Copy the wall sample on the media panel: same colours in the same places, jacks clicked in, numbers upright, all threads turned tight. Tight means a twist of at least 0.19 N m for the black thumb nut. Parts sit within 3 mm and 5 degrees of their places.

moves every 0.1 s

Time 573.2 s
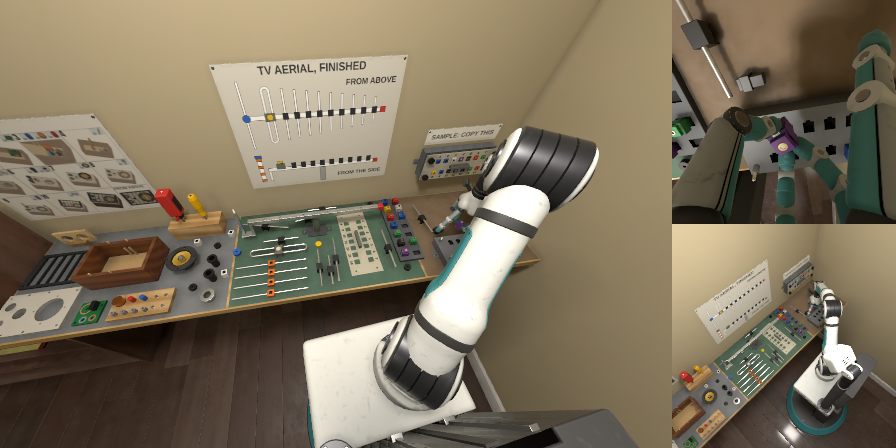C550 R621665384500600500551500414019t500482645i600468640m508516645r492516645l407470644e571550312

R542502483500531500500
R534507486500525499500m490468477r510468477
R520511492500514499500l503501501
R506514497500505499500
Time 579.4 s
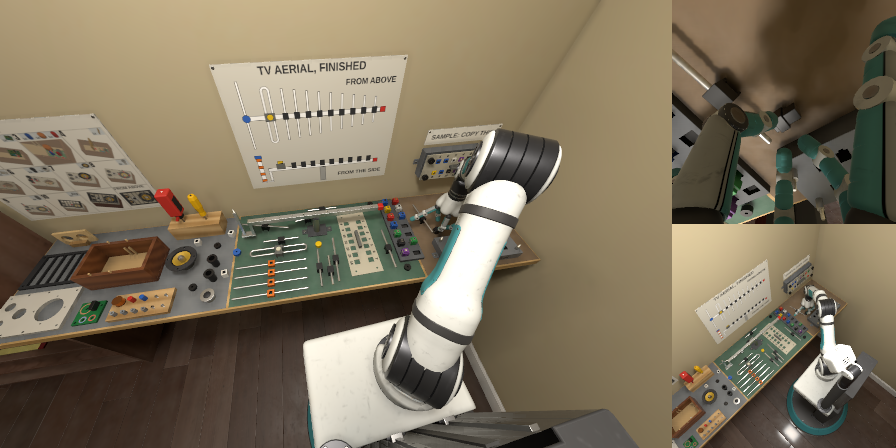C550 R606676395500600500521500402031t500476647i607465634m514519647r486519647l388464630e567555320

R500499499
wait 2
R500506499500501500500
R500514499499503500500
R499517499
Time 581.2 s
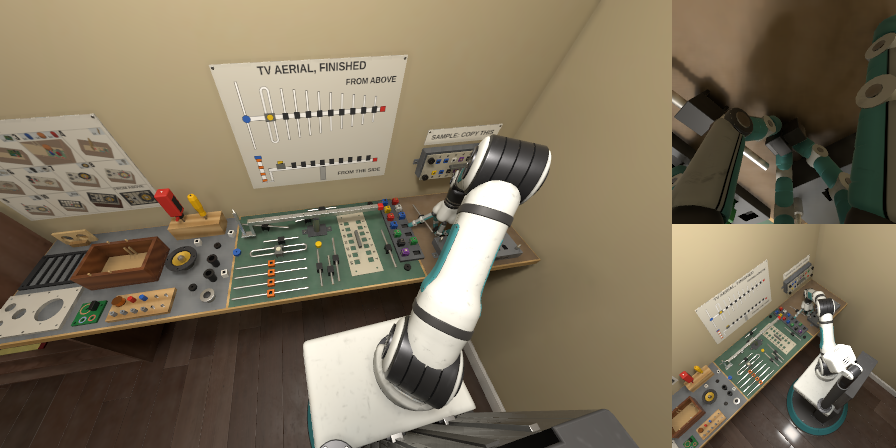C550 R606686395500600500518500402019t500482646i607465634m509513645r489515646l392465633e569559324

R499485499t500507497i494502505m499497499r503495497l506502505
R500480499i494502504l506502505
R500478499l506502505
R500475499m498496498r503494497
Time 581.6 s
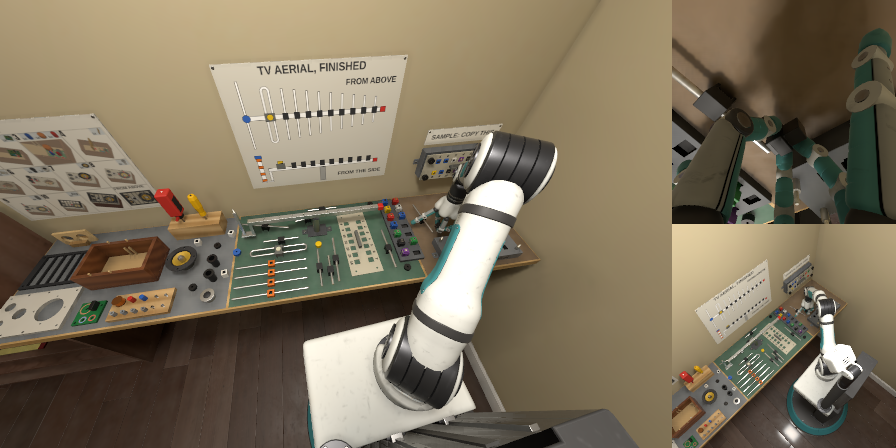C550 R606678395500600500518500402020t500482646i599468641m510514646r489516646l398467638e568556322

R500475499500497500500
R502484503500483500500
R504494507500467500500
R506501509500456500500
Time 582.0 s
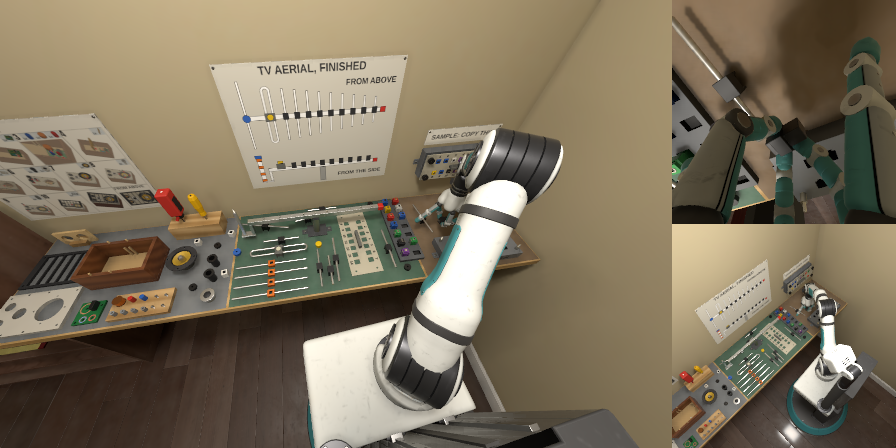C550 R607672396500600500542500409020t500482646i595469643m510514646r489516646l400467640e567554320

R507504510500454500500t500508495m497495497r504492496
R509509509500466500500t500509495m497494497
R512512508500480500500t500510495r505491496
R515516506500491500500
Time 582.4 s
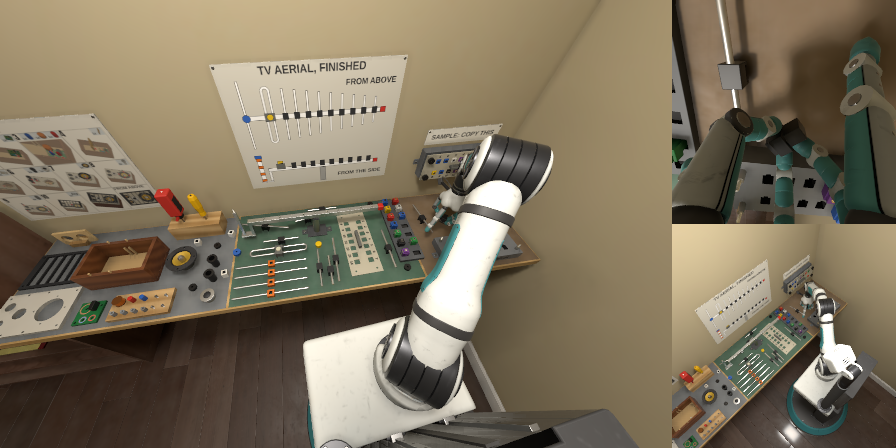C550 R611675401500600500581500442019t500482646i595469643m510514646r489515646l400467640e570560324

R515518506t500508496m498495497r504492496
R510517504t500506497m499496499r503493497
R505513501
R501510500m499497498
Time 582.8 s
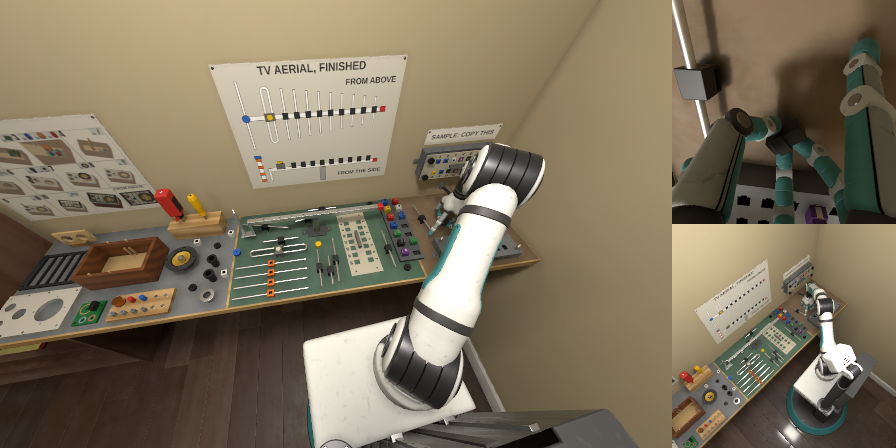C550 R616683403500600499583500444019t500482646i595469643m510514646r489515647l400467640e573566328

R500509499m498496498
R499505499
hold
hold
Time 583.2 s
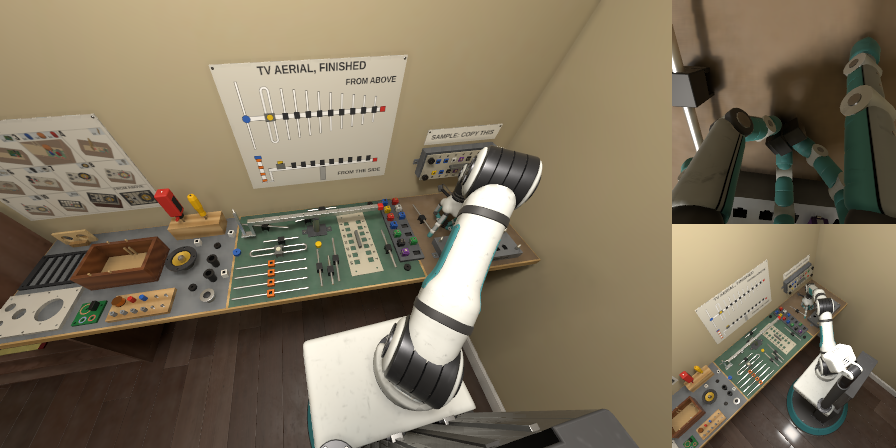C550 R616686403500600500583500444019t500482646i595469643m510513646r489515647l400467640e574567329

hold
Rt500504498i503499498m499498499r501497498
Rt500501500i501500500m500499500r501500500
Rt500499500m500501500r500501500
Rm501501500r499501500
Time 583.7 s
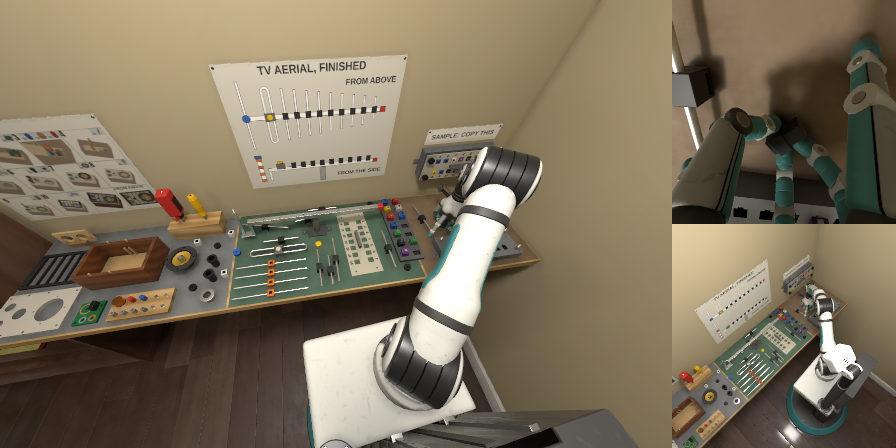C550 R616686403500600500583500444022t500480647i595469643m510514646r489516647l400467640e574567329

Rt500499500
Rt500499500m501502500r499501500l499500499
Rt500495500i504499497m504505500r497504500l497499498
Rt500494500i510497493m504506500r496504500l492498494
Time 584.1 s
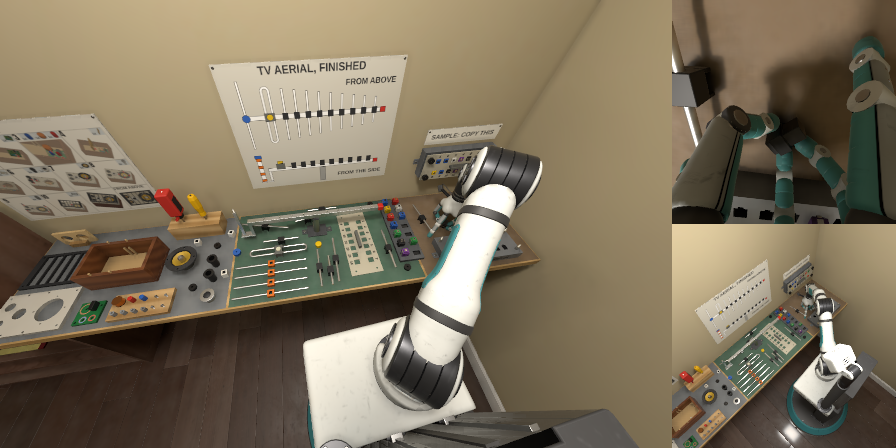C550 R616686403500600500583500444028t500477647i597469642m512517646r487519647l399467639e574567329

Ri513496491m504505500l492497493
Ri512496490
Ri508497493l496499497
Ri507498494
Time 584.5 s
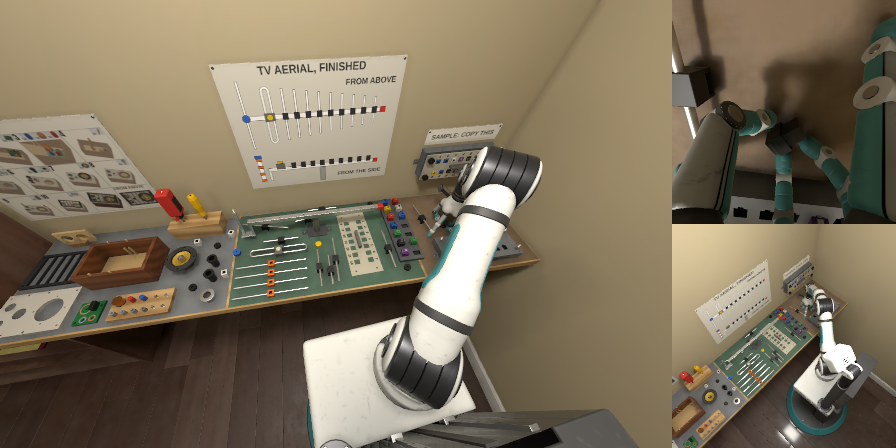C550 R616686403500600500583500444036t500474647i608465634m515521646r485521647l395466636e574567329

Ri507498494
Ri504499496l496499497
R500498499l496499497
Rl496499496
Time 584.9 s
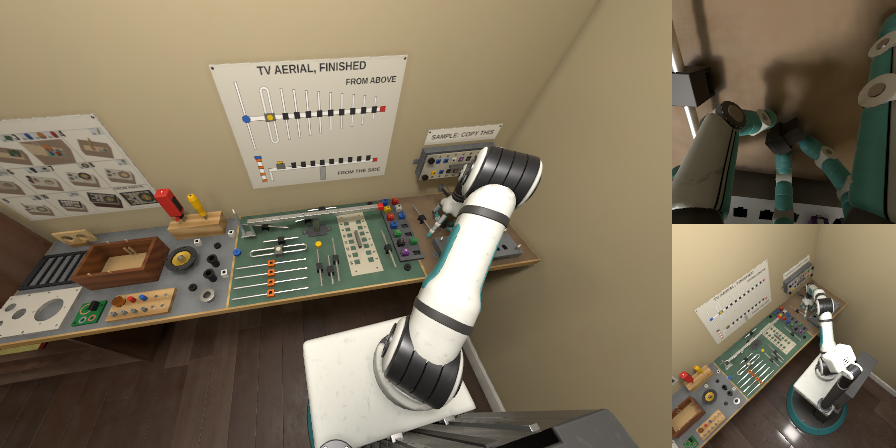C550 R616686403500600500583500444036t500474647i611464631m515521646r485521647l391465633e574567329

R500493499i503499497l497499496
R499485499l496498496
R499473499l498499498
R499462499l497499497
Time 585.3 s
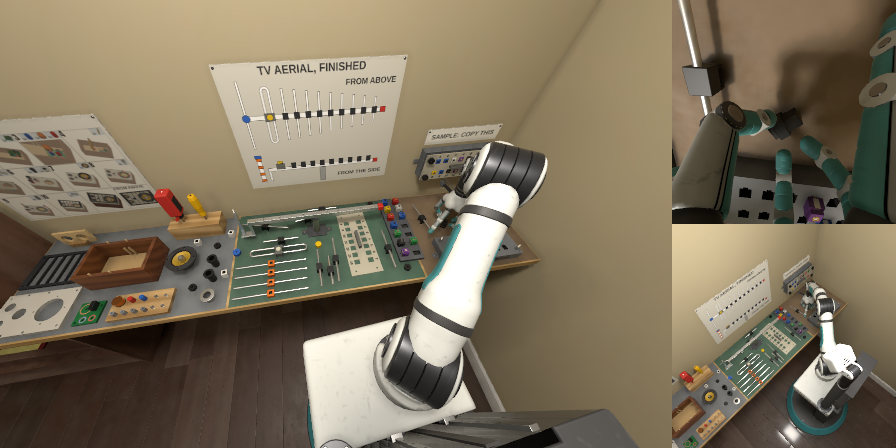C550 R616677403500600500583500444036t500474647i611464631m515521646r485521647l389464631e573564327

R500461499
R500470498
R499483499
R499492499
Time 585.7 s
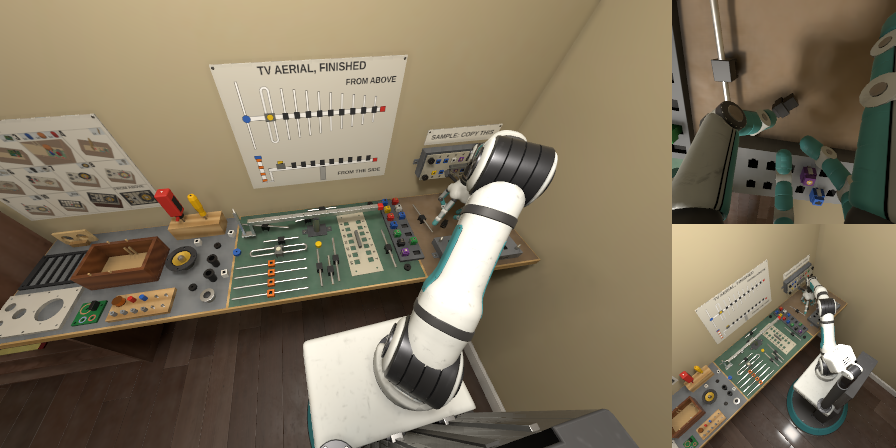C550 R616667403500600500583500444036t500474647i612464630m515521646r485521647l388464630e571559323

hold
R500499499
hold
Rt500497501i501500499m502503501r498503500l501500500
Rt500482506i494502505m511515506r489515505l507502506
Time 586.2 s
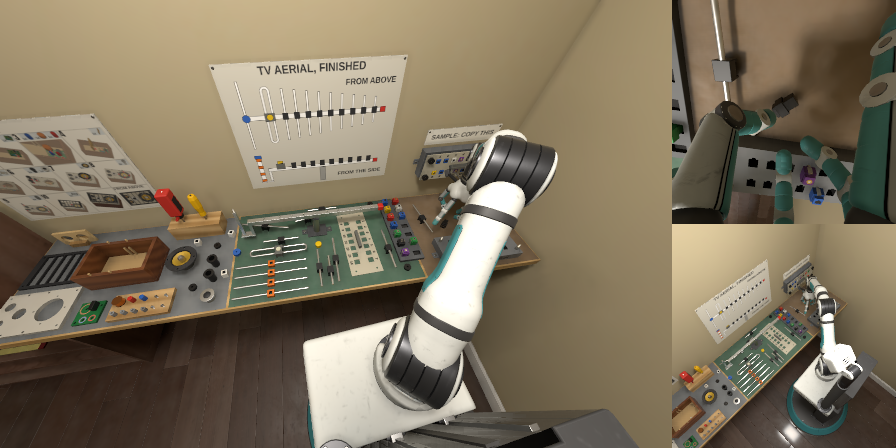C550 R616667403500600500583500444039t500472647i611464631m516522647r484522647l389464630e571559323

Rt500459506i484505511m524533506r476533505l516505512
Rt500446500i478507514m532544500r468544500l523507515
Rt500456495i482506510m528538495r472538495l521507512
Rt500473494i490503504r483524494
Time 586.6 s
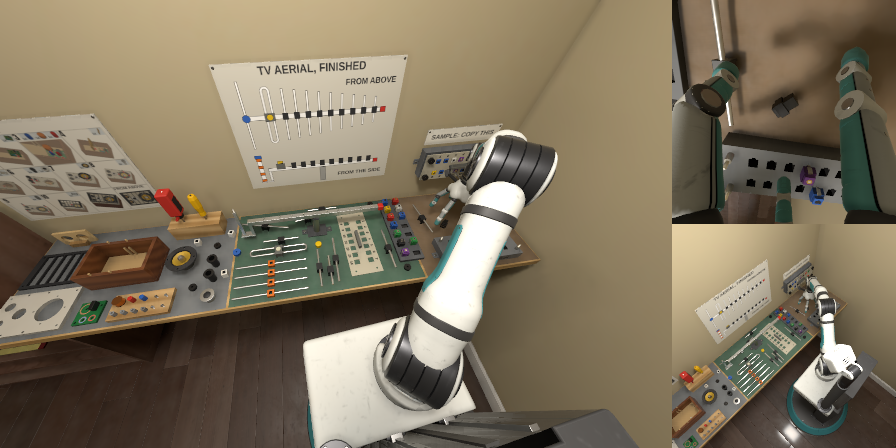C550 R616667403500600500583500444139t500421650i588472647m545562651r455562651l409470644e571559323

Rt500489496i498500499
hold
hold
R499499499501497499500t500508500i499500498m498498500r502498500l504501501
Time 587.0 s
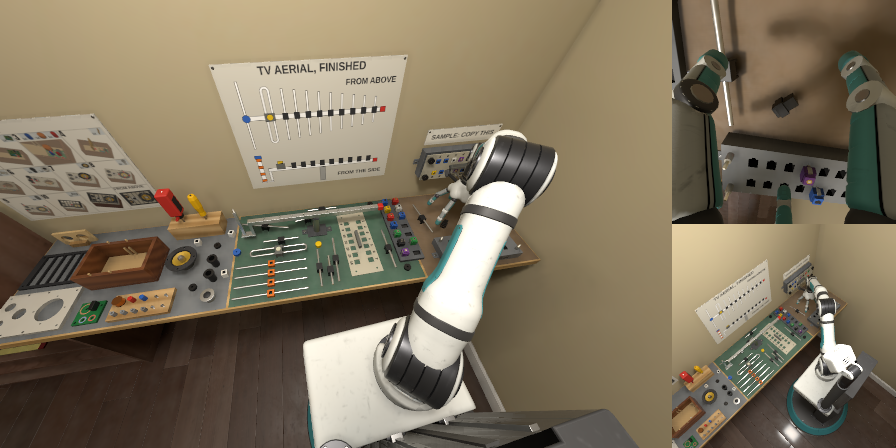C550 R616667403500600500583500444158t500410647i585472647m553572647r447573647l414472646e571559323

R499499498501494499500t500512500i495502499m496495500r504495500l507502500
R499499498501493499500t500512500i491503500m494493500r506492500l510503500
R500500498502492498500t500509499i490503499m494492499r506491499l510503499
R499500499502490498500t500506500i490503500m494492500r506492500l510503500
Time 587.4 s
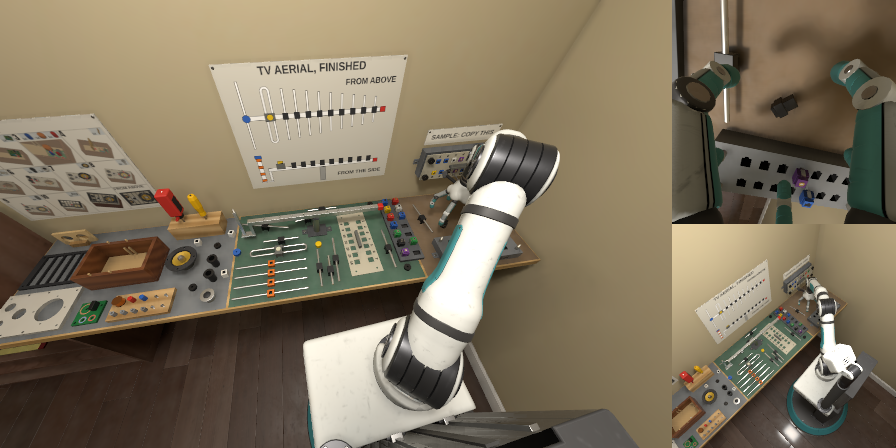C550 R616667403502600502589499454137t500425647i574476647m546563647r455563647l426476647e570558322

R499499499502490498500t500504500i490503500m494492500r506492500l510503500
R499499498502489498500t500504500i490503500m494491500r506492500l511504500
R499499498502488498500t500505500i489504500m494491500r506491500l511504500
R499500498502487498500t500506500i489504500m494491500r506491500l511504500
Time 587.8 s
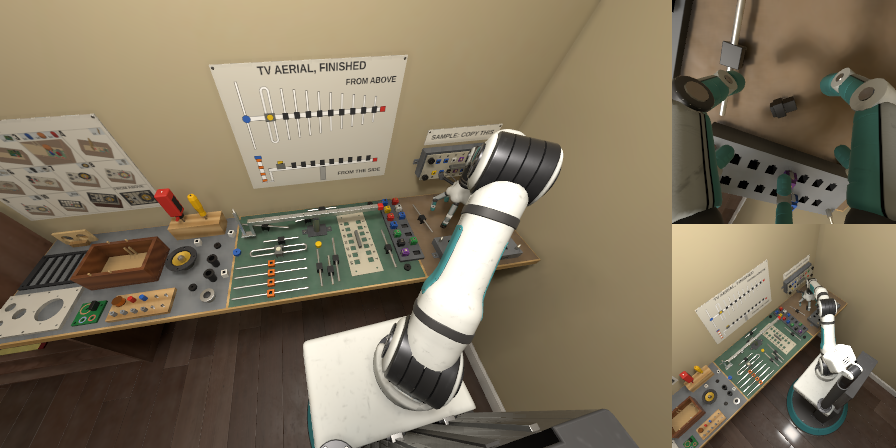C550 R616667402504600505595497470118t500431647i562480647m539553647r461553647l439480647e569556321

R500500498503487497500t500507500i489504500m494491500r506491500l511504500
R500499498503487497500t500508500i489504500m494491500r507491500l511504500
R499499498502486497500t500508500i489504500m493491500r507491500l511504500
R499500498502486496500t500508500i489504500m493491500r507491500l511503500
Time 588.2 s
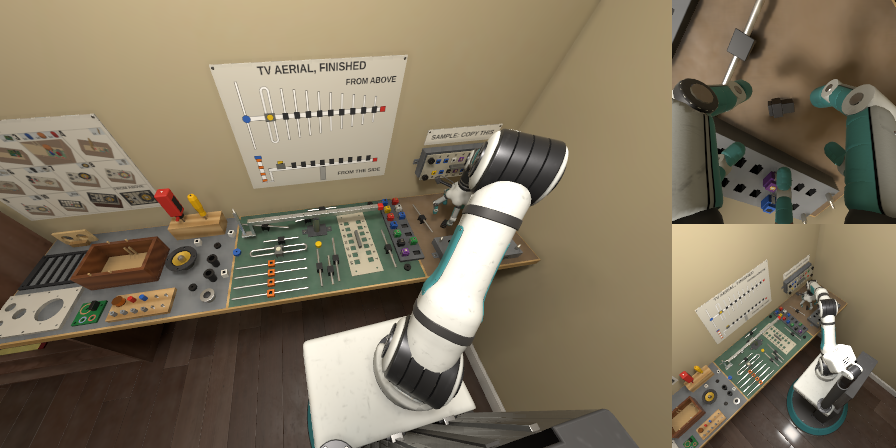C550 R616667402507599510599494490094t500440647i549484647m531543647r469543647l451485647e568554319

R499500498502487496500t500508500i489504500m493491500r507490500l512503500
R499499498502487497500t500509500i488504500m493490500r507490500l512503500
R499499499501487497500t500510500i488503500m493490500r507490500l512504500
R499500498501487496500t500511500i488503500m493490500r507490500l511504500
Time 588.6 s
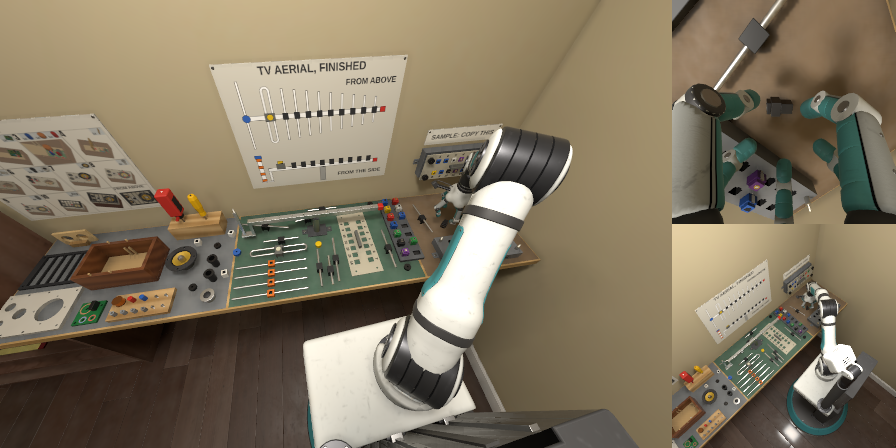C550 R616668402510598514599488510069t500451647i536488647m523532647r477532647l465488647e567552318

R499500498502487496500t500511500i488503500m493490500r507490500l511504500
R499499498502487496500t500511500i495502500m493491500l505502500
R499500498501487495500t500511500i495502500m496495500r504495500l505502500
R499500499501487495500t500511500i497501500m497496500r503496500l504501500
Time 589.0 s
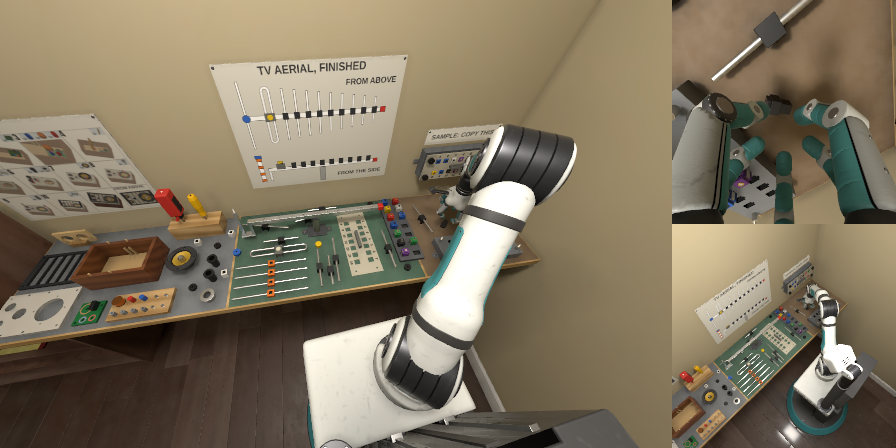C550 R616668402514597519594481529045t500465647i527491647m516523647r483523647l473491647e566551316

R499500499501487496500t500508499i499501499m499498499r501498499l501500499
R499499498501487496500t500503498i493502497m496494497r504494497l507502497
R499499498501487495500t500501500i499501500m500499500r501499500l501500500
R499500498501487495500t500503501
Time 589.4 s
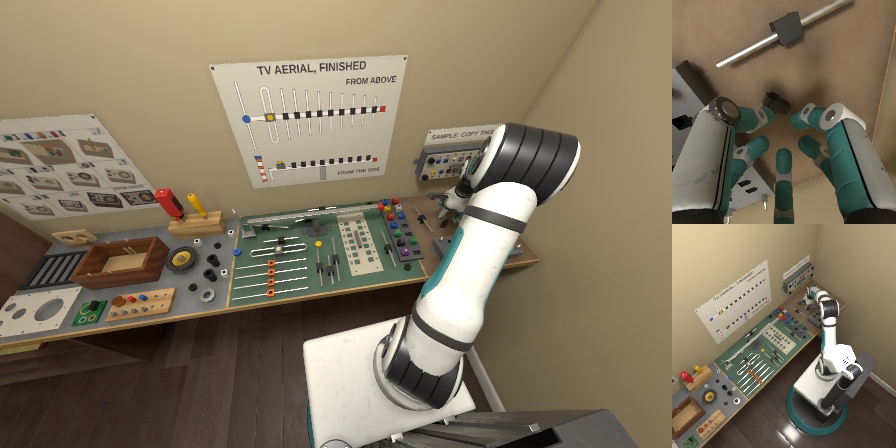C550 R616668402516596522586475545035t500470646i523492645m514519646r486519646l477492645e565549315

R499500498501487495500t500503500i498501499m498497499r502498499l502501499
R499500498501487494500t500508497i490503495m494492495r506491495l510503495
R499500498500487494500t500501500i500499500m500501500r499501500l499500500
R499500498500487494500t500500501
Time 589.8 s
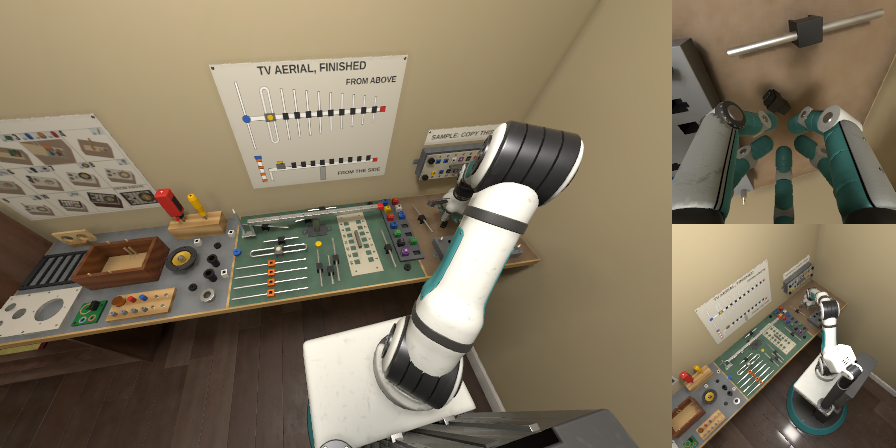C550 R615669402519594527571468562028t500475645i520493644m512517645r488517645l480493644e564548313

R500499499501488494500i506498503m504506503l494498503
R499499498501488495500
R499500498500488495500
R500502498500490496500
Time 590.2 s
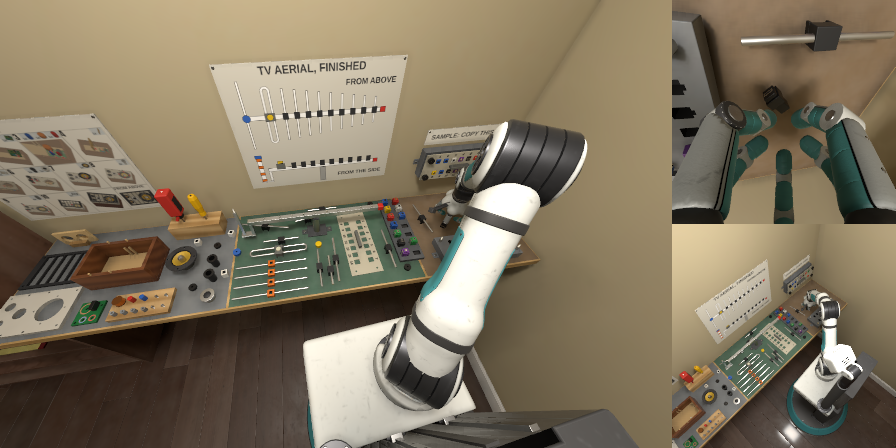C550 R615669401522593531556462574035t500474647i524492646m515521647r485521646l476492646e563547312

R499505498500493497500
R500507499500497498500
R500508499
R500508499
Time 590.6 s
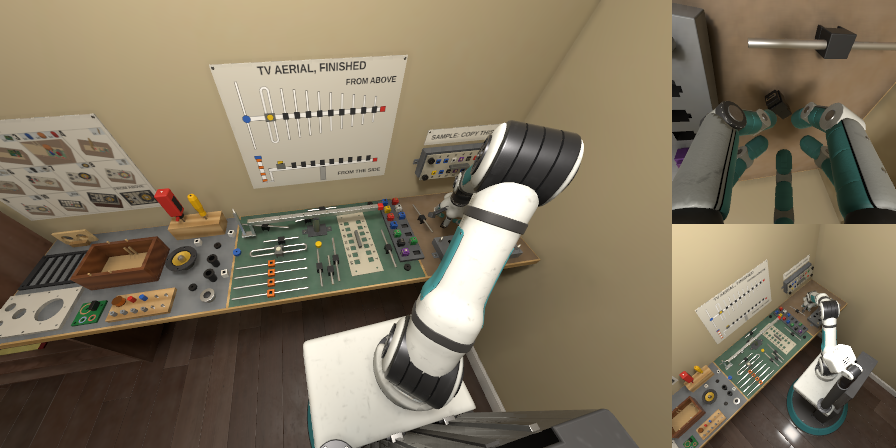C550 R615672401522592532552461576036t500474647i524492646m515521647r485521646l476492646e564548313

R500507499
R500506499
R499505499
R499505499
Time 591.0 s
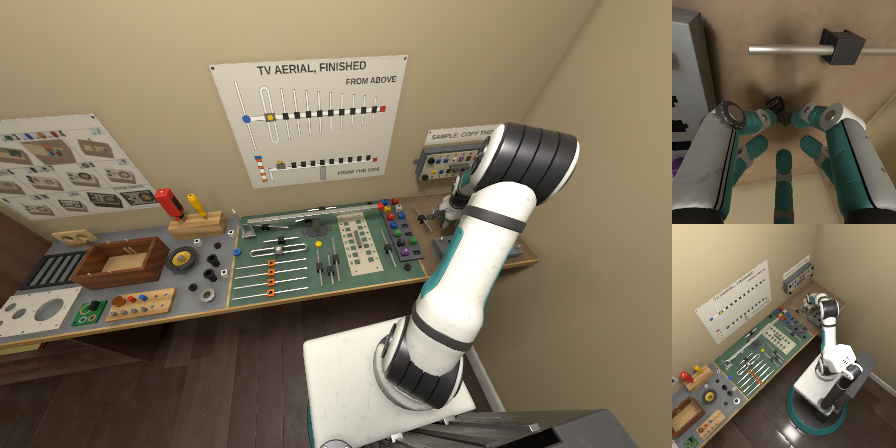C550 R615675401522592532552461576036t500474647i524492646m515521647r485521646l476492646e565549315

R500504499
hold
hold
hold
R499504500500501500500
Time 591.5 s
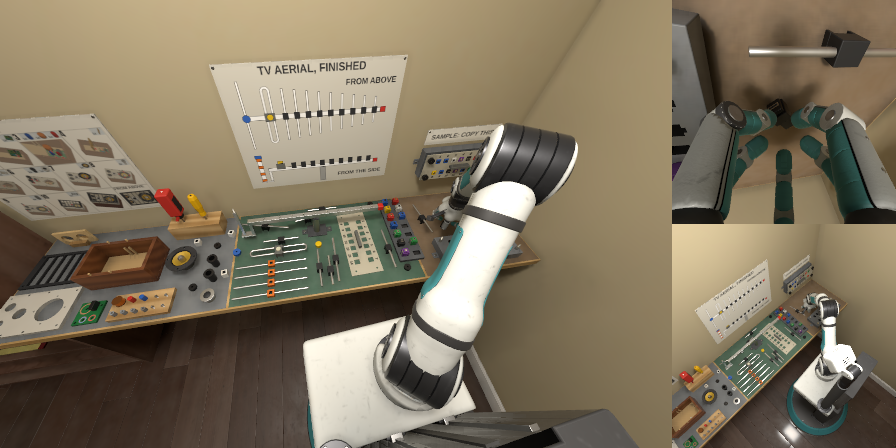C550 R615676401522592532552461576036t500474647i524492646m515521647r485521646l476492646e565550315

R499510501500503500500
R500514501
R500514500501502500500
R500512499
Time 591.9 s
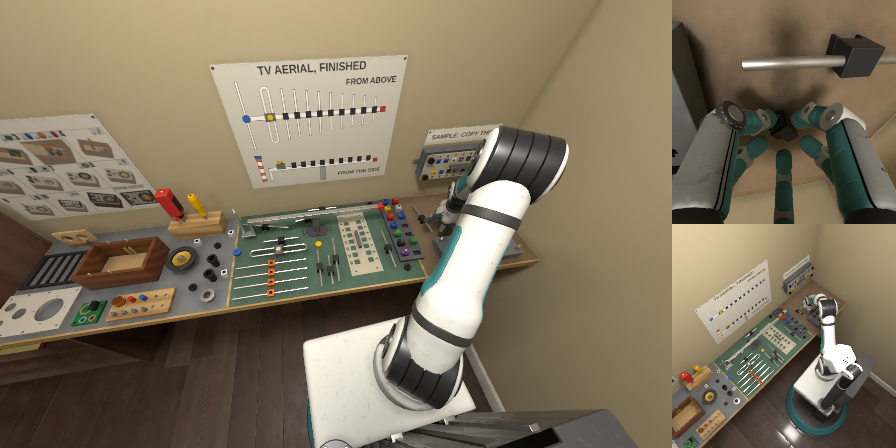C550 R615681402523592531554461574036t500474647i524492646m515521647r485521646l476492646e566553318

R500509499
R500505499
hold
Rt500500501i499500500m499498500r501499500l501500500
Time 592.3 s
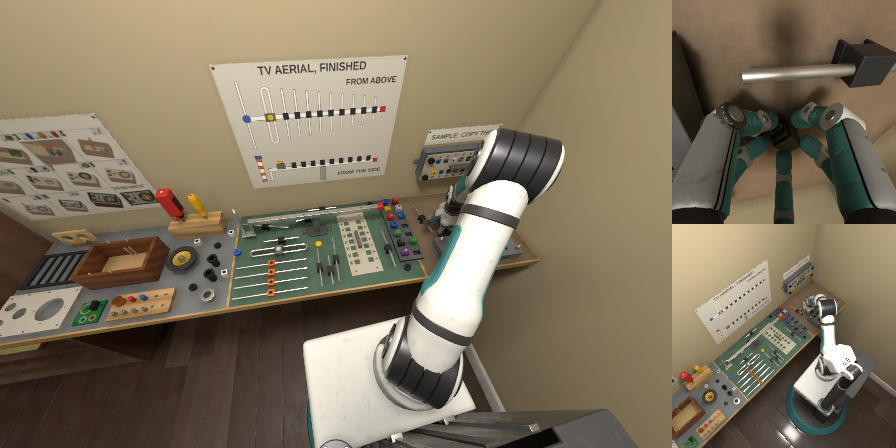C550 R615685402523592532555461574034t500476646i524492646m515521647r485521646l476492646e567554320

Rt500503501i495502500m497496500r503496500l504502500
Rt500506501i492503500m495493500r505493500l508503500
Rt500509501i490503500m498498500r503496500l510503500
Rt500501499i498501498m497497497r503497498l502500498
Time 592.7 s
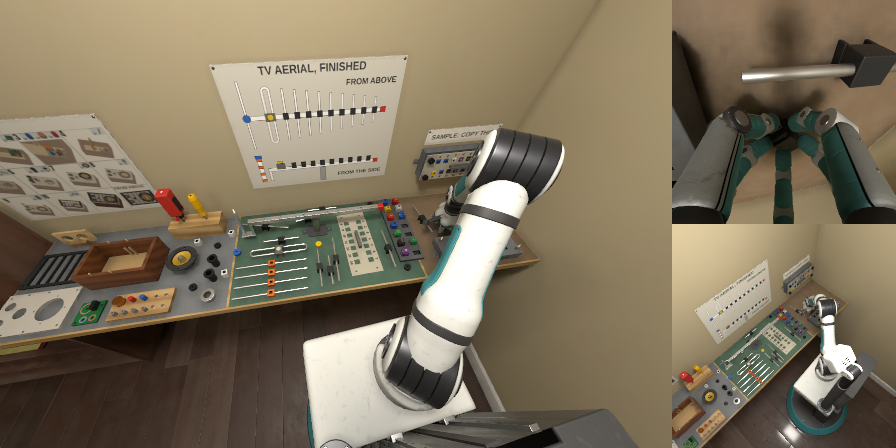C550 R615684402523592532555461574029t500479647i520494647m514518648r486518648l480494647e567554320

Rt500502497i496501496m493493494r506494495l504501496
R501499499t500504495i493501494m490489492r509490492l507501494
R500492499m491491494r509492494l507502496
R500484499i495502497m491493495r508494495l505502497
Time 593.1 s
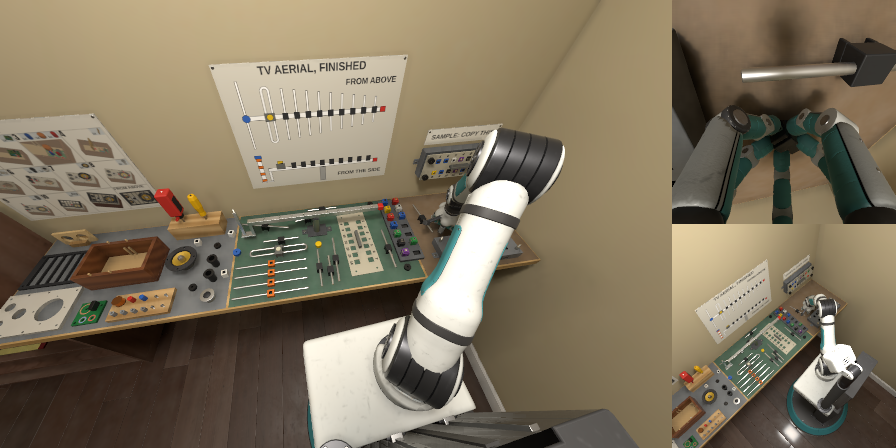C550 R615684402523592531555461574024t500481645i517495644m514515645r486515645l483495644e567553319

R499481499i495501497m491496496r509496496l505501497
R499483499
R500489499i495500497
Rr510497496
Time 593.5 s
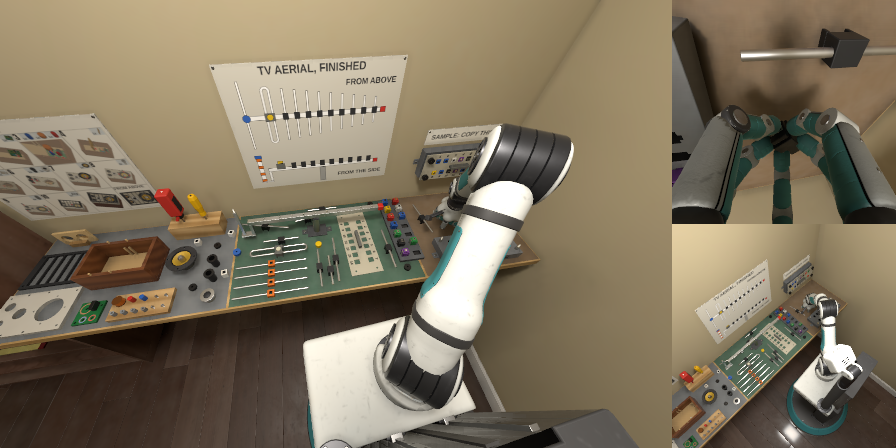C550 R615677402524592532555461574024t500481645i517495644m514515645r486515645l483495644e565551316

hold
Rm490496496l506500498
R500498499
R500493500501502502500
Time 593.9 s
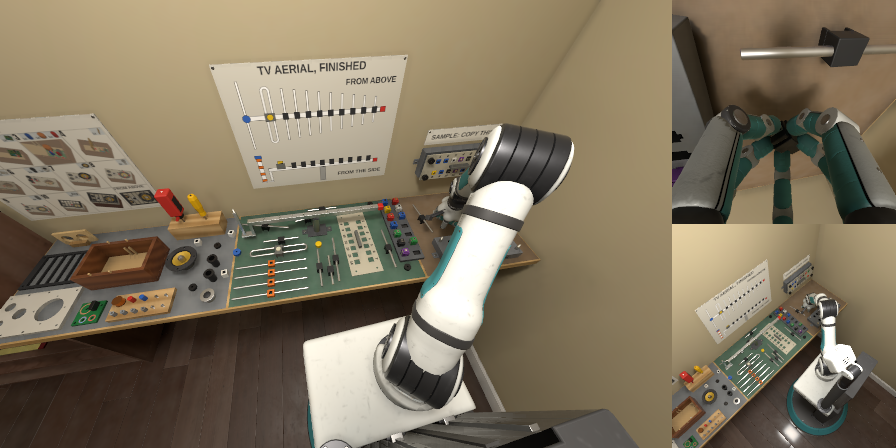C550 R615677402523592532555461574024t500481645i517495644m514515645r486515645l483495644e565551316

R501489500502505505500i495499498m489497495r511497495l505499497
R502490501505511511500
R502495502508518518500
R503498502509521522500
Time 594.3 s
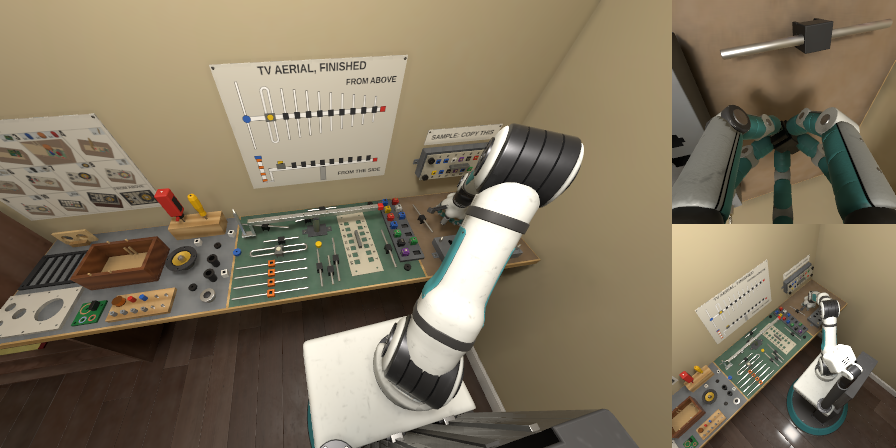C550 R616674403516593534568464564024t500481645i517494644m514515645r487515645l483494644e567550314

R504498503509525526500
R504497504509529532500t500505497m488497496r512498496l505499498
R505497505508532537500
R505497505506533540500
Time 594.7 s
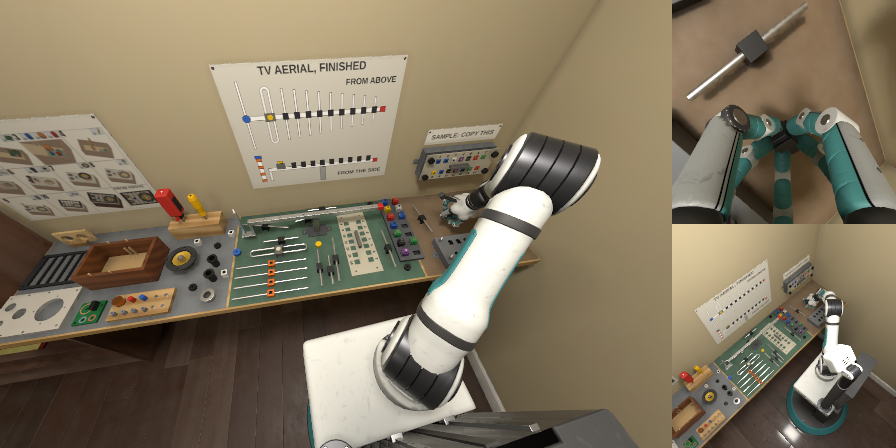C550 R617673405489588546598501521024t500481644i517494644m514515645r487516645l483494644e575554314

R505498505504533542500
R505498505501531543500i495498498m487497495r512497495l505498498
R505498505497528544500
R504498506494526545500
